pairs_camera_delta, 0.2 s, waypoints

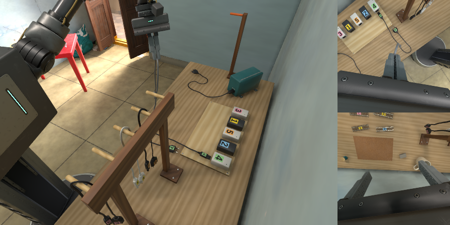R -161 247 175, 3 69 72, 21 -71 67, 110. L -42 -190 644, 16 88 45, -97 22 -9, 2. Camera 688, -3 -69 -72

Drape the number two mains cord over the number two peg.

R: position x=+0 y=+0 z=+0 | L: position x=-32 y=+15 z=-45 rotation rx=+0.5 ry=+11.8 rz=+8.8 grip=-2
